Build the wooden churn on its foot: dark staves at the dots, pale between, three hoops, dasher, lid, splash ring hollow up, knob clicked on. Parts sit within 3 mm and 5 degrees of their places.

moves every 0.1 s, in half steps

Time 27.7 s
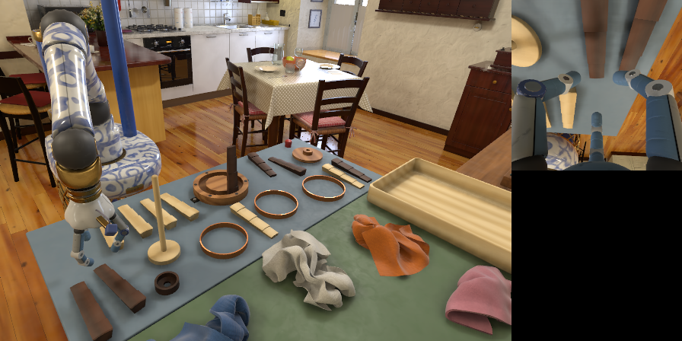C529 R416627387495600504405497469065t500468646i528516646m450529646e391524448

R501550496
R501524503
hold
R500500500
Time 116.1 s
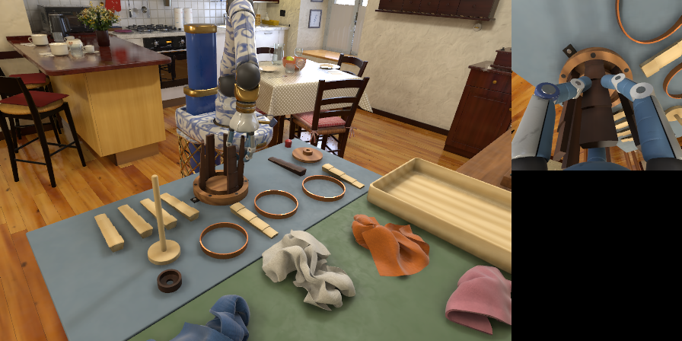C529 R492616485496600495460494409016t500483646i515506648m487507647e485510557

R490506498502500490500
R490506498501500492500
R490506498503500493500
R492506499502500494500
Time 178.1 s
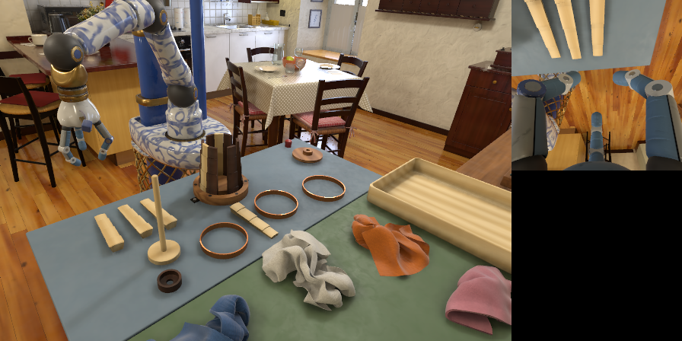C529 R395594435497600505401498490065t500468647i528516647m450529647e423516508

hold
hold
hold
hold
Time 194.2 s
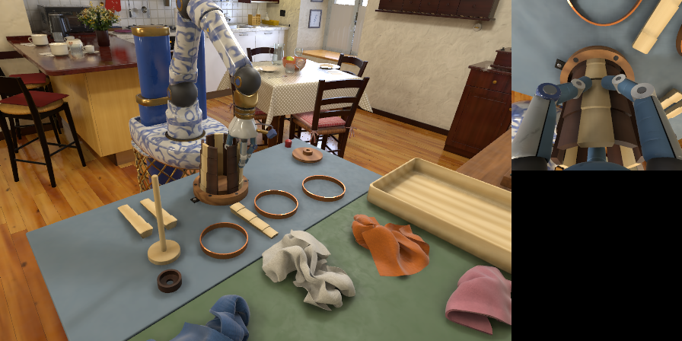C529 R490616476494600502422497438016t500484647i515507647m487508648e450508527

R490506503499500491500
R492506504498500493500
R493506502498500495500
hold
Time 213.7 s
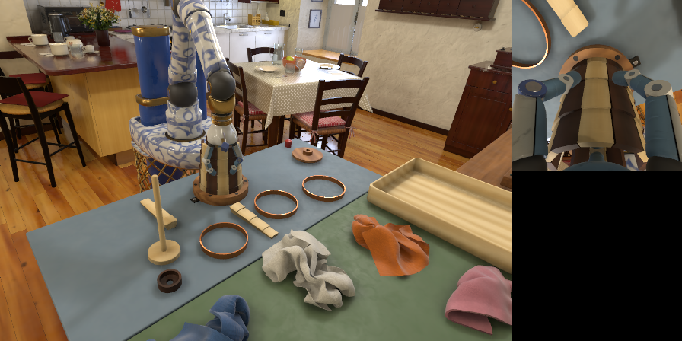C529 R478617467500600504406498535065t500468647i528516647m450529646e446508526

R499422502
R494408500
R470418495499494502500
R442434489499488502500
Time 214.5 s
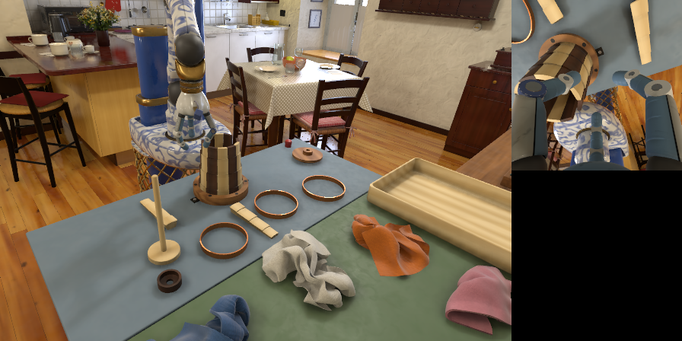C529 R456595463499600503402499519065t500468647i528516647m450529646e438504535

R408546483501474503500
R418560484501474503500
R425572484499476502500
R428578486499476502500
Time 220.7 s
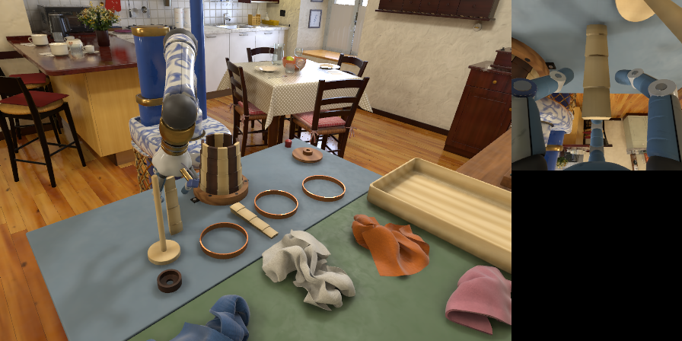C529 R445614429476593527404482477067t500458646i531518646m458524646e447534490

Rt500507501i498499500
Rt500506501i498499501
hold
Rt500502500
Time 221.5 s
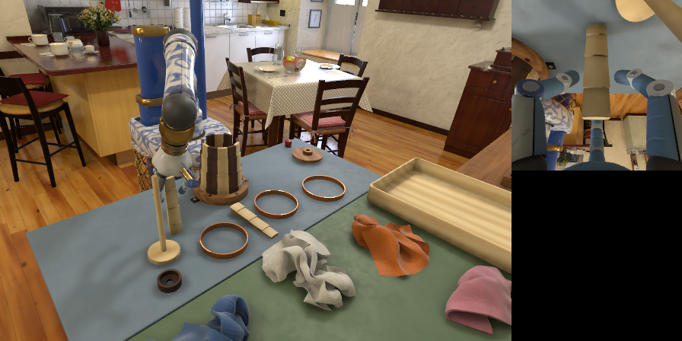C529 R445614429476593527404482477061t500466646i530517647m459524646e447534490

R504510495487500489500
R506514496483500483500
R507516494477502481500e470464527
R505516493474502479500
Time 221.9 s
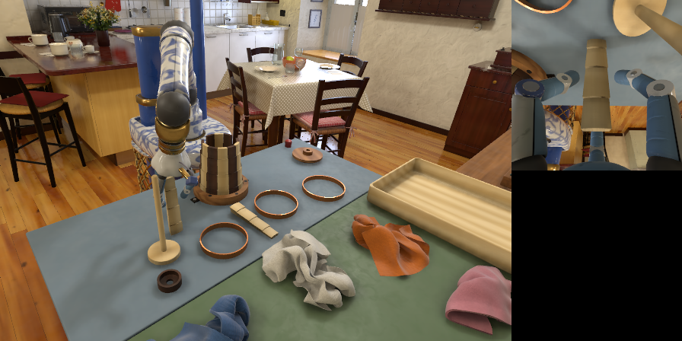C529 R447617428486598515403490479061t500466646i530517647m459524646e443528495

R505516493476502478500
R504512495481500482500
R504508495487500489500
R501504498493500495500
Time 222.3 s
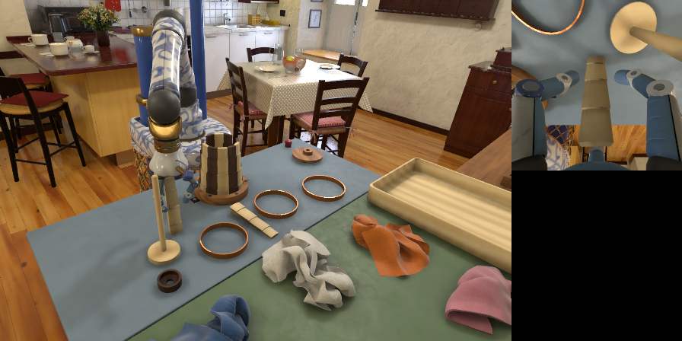C529 R448620426499600501402499481061t500466646i530517647m459524646e439523499

R501502498497500497500
hold
hold
R499500504
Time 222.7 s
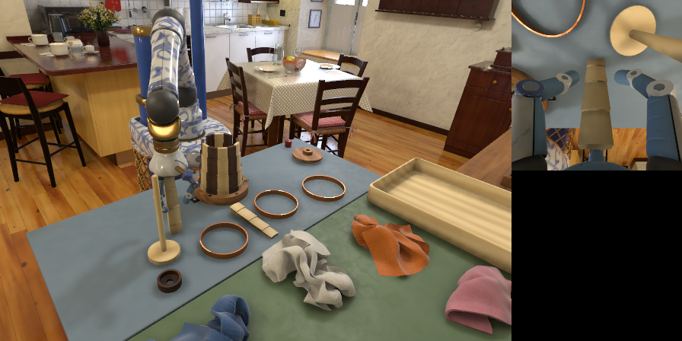C529 R448621426500600500402500481061t500466646i530517647m459524646e438523500

R498502506
hold
hold
hold
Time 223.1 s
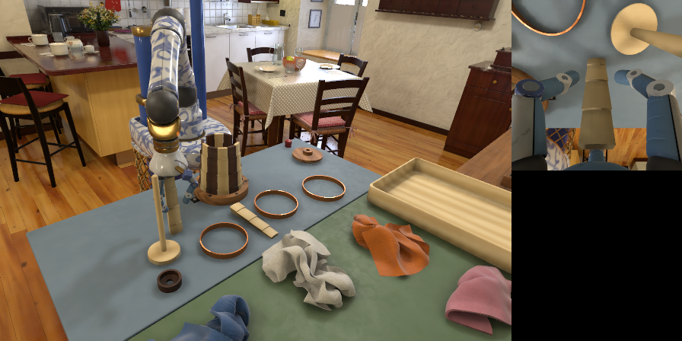C529 R448621427500600500402500481061t500466646i530517647m459524646e438522500

Rt500517500i489494501m514492500
Rm509494503
Rt500516500i489493500m510494503
Ri490494499m510494502
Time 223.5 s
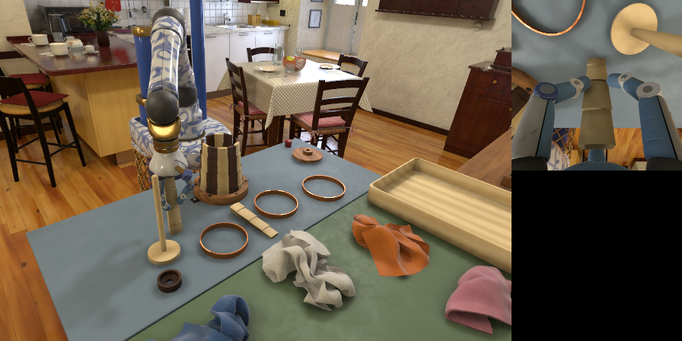C529 R448621427500600500402500481034t500483647i519511648m469518649e438522500

Rm513492500
Rm515492498
Rm514492497
hold
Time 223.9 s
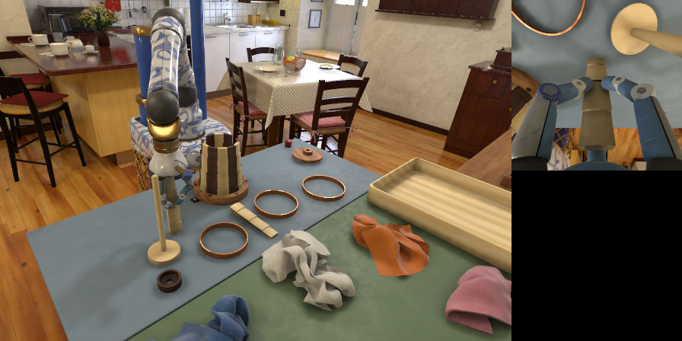C529 R448621427500600500402500481018t500485647i514508647m483510648e438522500

Rm507496498
Ri498500499m509494496
Rt500500499i497500499m512492495
Rt500501499i496501498m515491493
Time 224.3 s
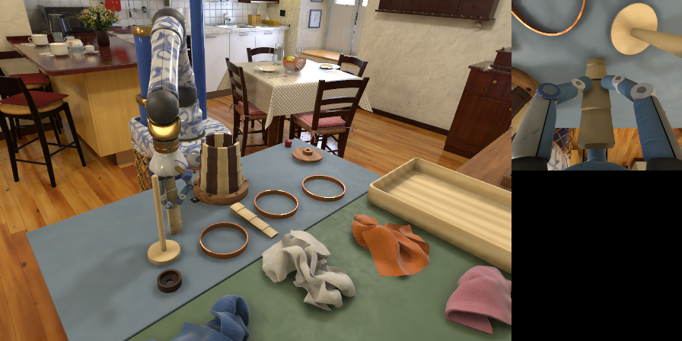C529 R448621427500600500402500481017t500483647i515507647m486508648e438522500

R500496500t500502498i494502497m516490491
R500476500t500504498i493503497m517490490
R501452503t500505498i491505498m518490489
R512434507500492500500
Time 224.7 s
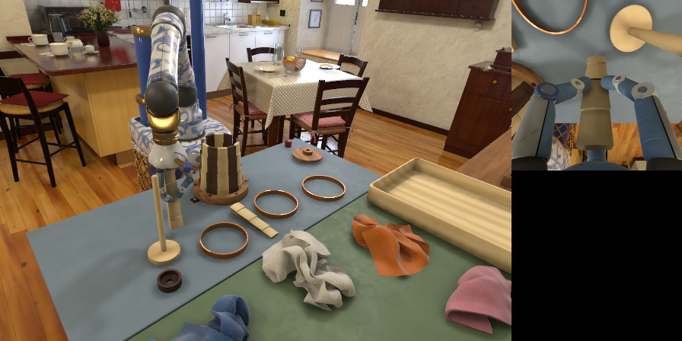C529 R448614427500600500402500480016t500484646i515507646m487507648e438521502

R530426511500482500500
R558438522500470500500
R581454530500462500500t500501501i498500500m502499499
R592464534502458501500t500502501i497501500m503498498
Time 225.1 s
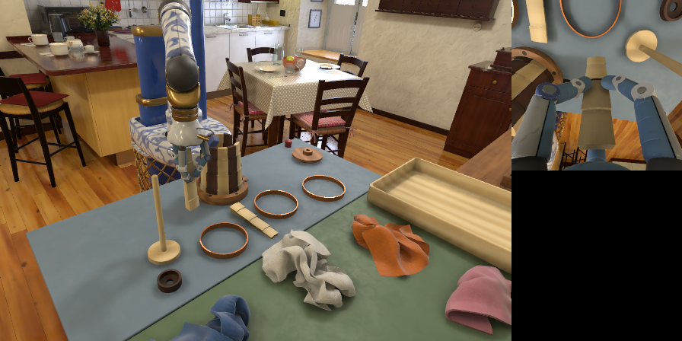C529 R462602432500600499409500458017t500484647i515507647m486508648e441516508

R592466539502456501500i496501499m505497496
R587470548501456498500t500503499i494501499m508495494
R583476557501456498500t500504498i493501498m511493493
R577482567501456498500t500504497m513492493
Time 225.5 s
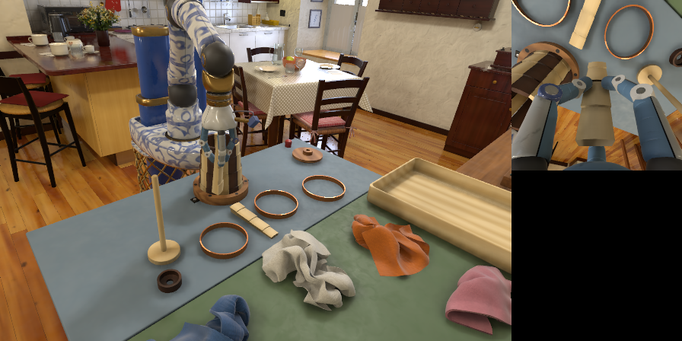C529 R481596443501600500428500430016t500485647i514508647m485509647e445513514

R573488574500456500500
R565494582500458500500
R559498586503458499500
R555500587503458499500
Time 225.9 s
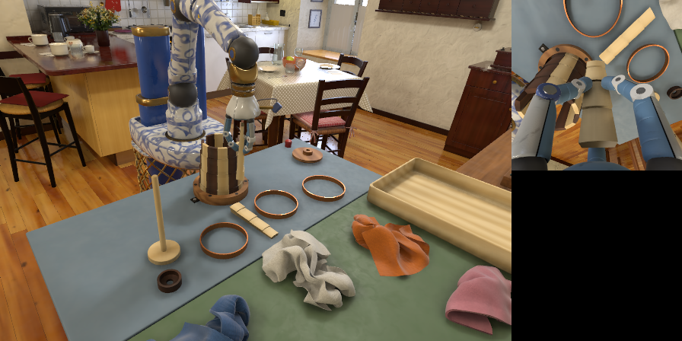C529 R494595461501600500454501411016t500485646i514508647m485508647e447509523

R552500590501458498500
R539500596500456500500
R523498598502456501500
R503498601503456499500
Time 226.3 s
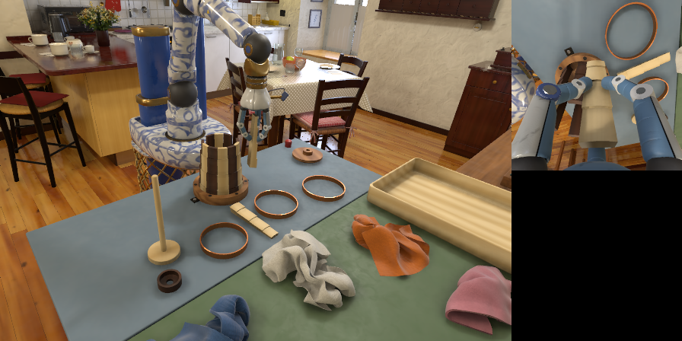C529 R501595482501600500485500401016t500485646i514508647m485508647e446505534

R486500599503456499500
R468500586502460501500
R456504560502466501500
R452516518502480501500
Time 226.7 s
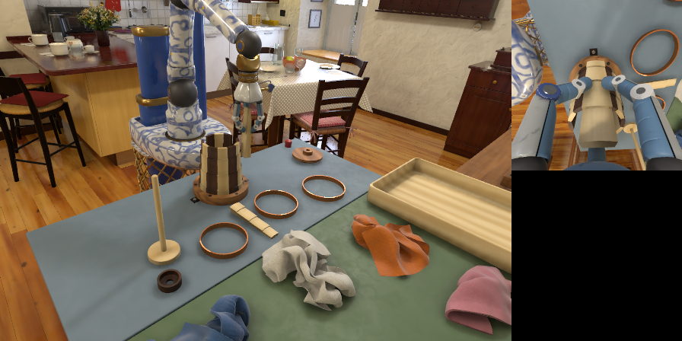C529 R494596498501600501513500401016t500485646i514508647m485508647e439502549

R457530484
R473548475
R488562487
R497558497
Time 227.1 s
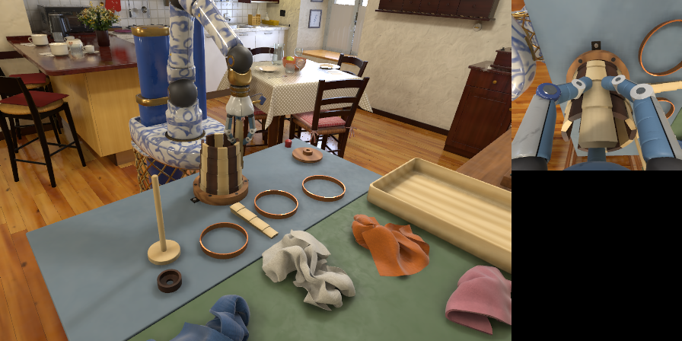C529 R489607495501600502514501401016t500485646i514508647m485508647e440502546

R498546499
R498524499
hold
hold
hold
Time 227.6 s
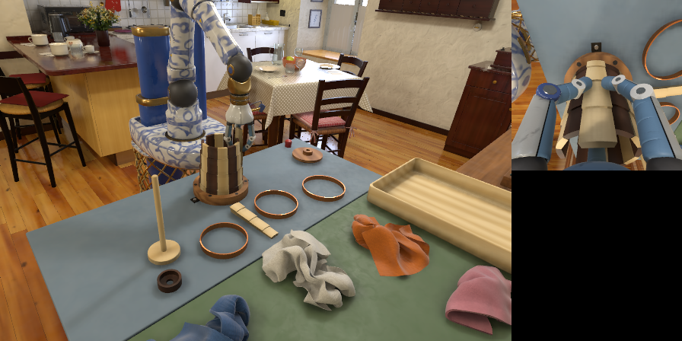C529 R489612495501600501514501401016t500485646i514508647m485508647e441503542

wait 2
R499502497501498498500
R497504497499496497500
R495506496496496499500
R498504499494498504500
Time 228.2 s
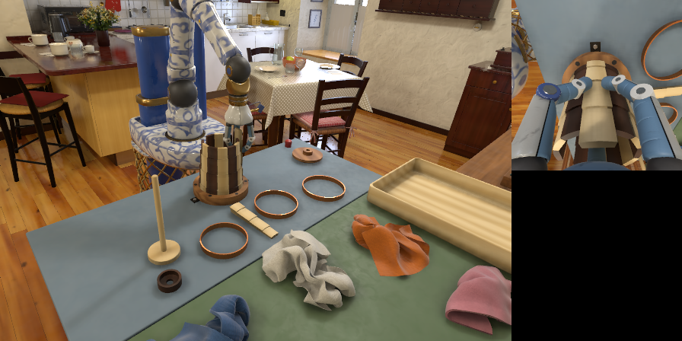C529 R488612494502600500516500401016t500485646i514508647m485508647e441503542

R500504500492498510500
R504504501492500510500
R503504503
R499504502497500501500
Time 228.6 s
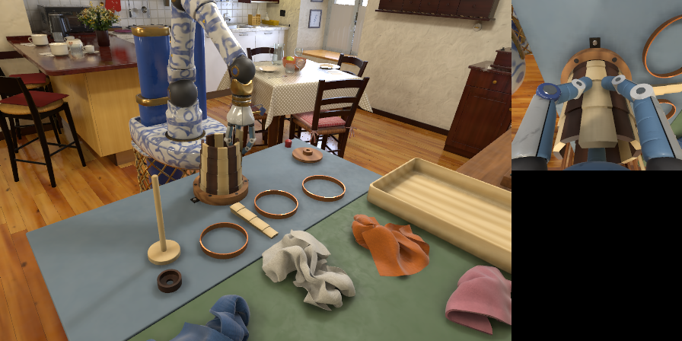C529 R489613494497600496516496401016t500485646i514508647m485508647e442503542

R500502500
R504500501
R505500504
R503502503
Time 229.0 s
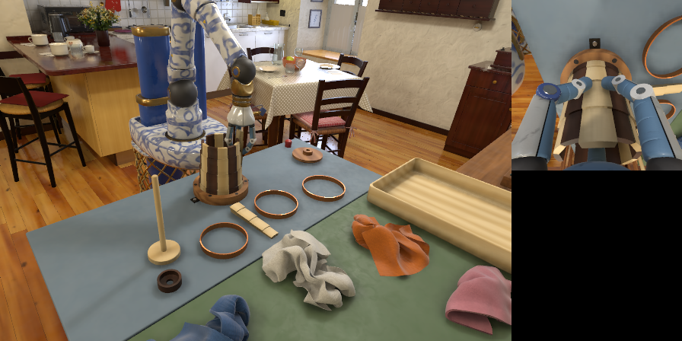C529 R489614494496600495517496401016t500485646i514508647m485508647e442503542

R500502500502500501500
R497504497503500497500
R493506495504500495500
R491506495505500493500
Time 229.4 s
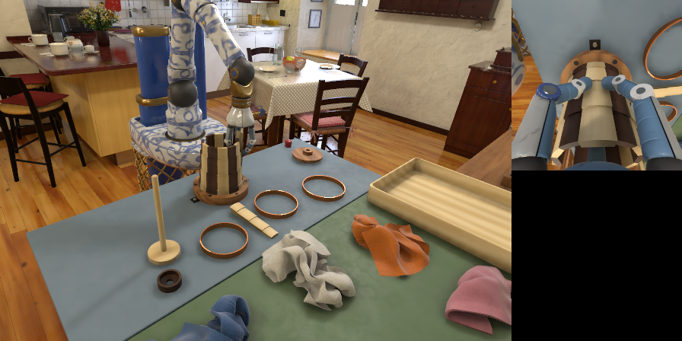C529 R489615494498600497517497401016t500485646i514508647m485508647e442503541

R492506493507500494500
R492506493507500494500
R492506493505500493500
R492506493505500493500
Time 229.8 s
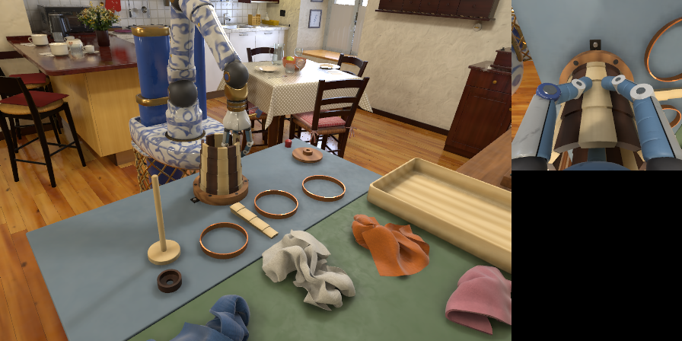C529 R487616493503600501517501401016t500485646i514508647m485508647e442503540

R494506493505500493500
R495506496504500495500
R496504499503500497500
hold
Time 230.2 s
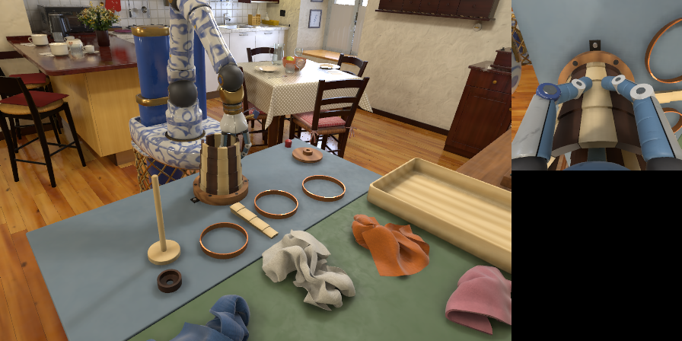C529 R486618492507600504517503401016t500485646i514508647m485508647e441503538

hold
hold
Rt500486500i511507500m489506500
Rt500487497i509505498m487507501
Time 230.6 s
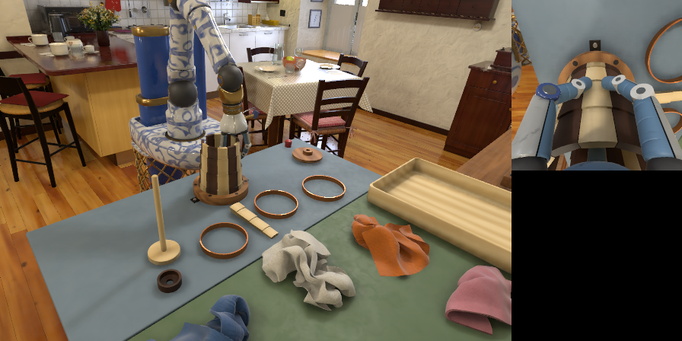C529 R486618492507600504517503401018t500483646i514508647m485508647e441503538

Rt500489495i509505498m485509502
Rt500488499i512506499m483510502
Rt500493502i507504501m484510501
Rt500497503m484509499
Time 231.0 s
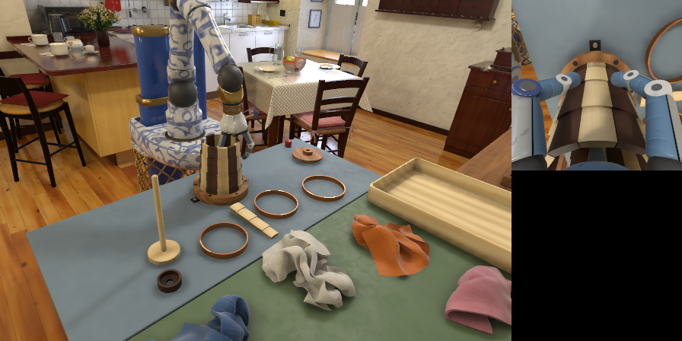C529 R486618492507600504517503401053t500466644i527516646m466520649e441503538

Rt500501502m485509498
Rt500502501m489507498
Rm493504499
Ri499500500
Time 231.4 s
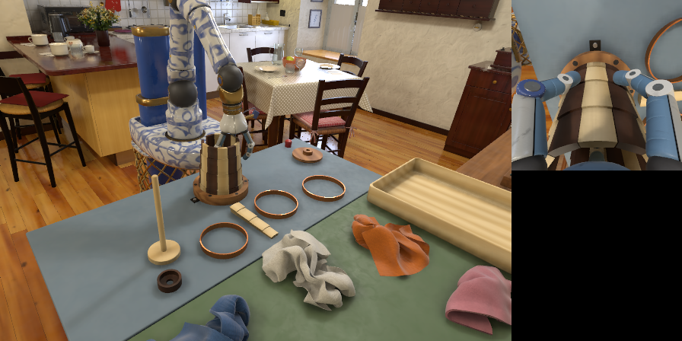C529 R486618492507600504517503401065t500468646i528516647m451528647e441503538

hold
hold
R500476500
R499450502
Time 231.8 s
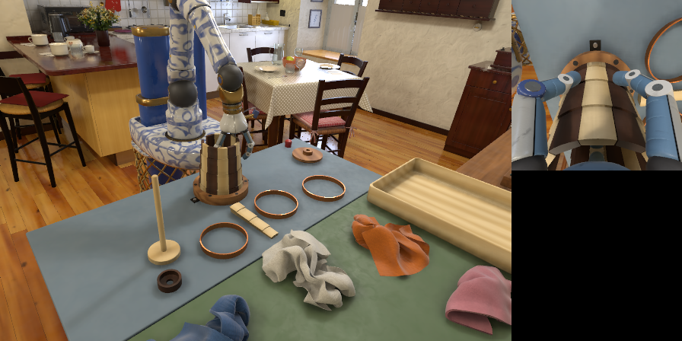C529 R486616492507600504517503401065t500468646i528516646m450529647e441503539

R499424502
R501410496500498500500
R509416476499484502500
R519434449499468504500
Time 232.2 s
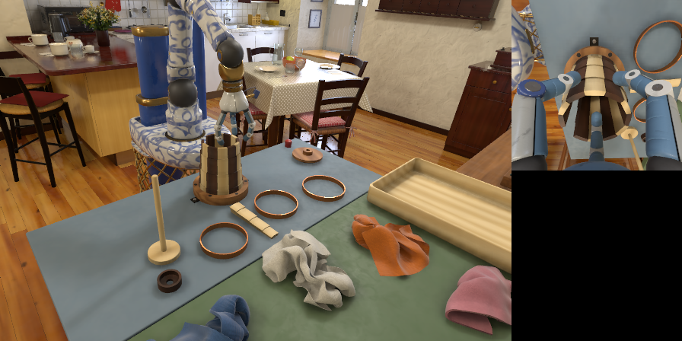C529 R486601491507600504519503402065t500468646i528516646m450529647e438502547

R529464423499452504500
R535488406497442503500e523520406
R537500401497438503500
R537506401495436502500
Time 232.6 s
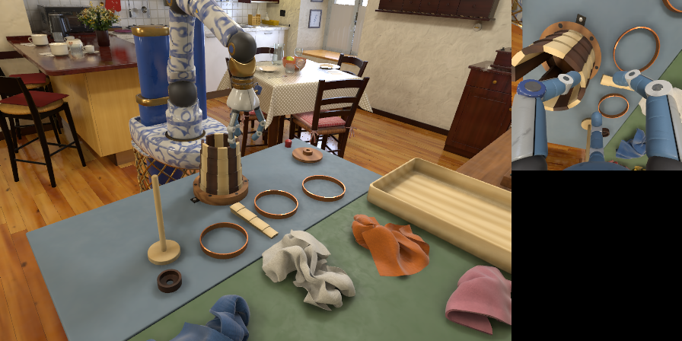C529 R494594472502600505557502418065t500468646i528516646m450529647e443506530

R536522405493434502500
R534542410493434502500
R531558418494434500500
R529568423492436499500
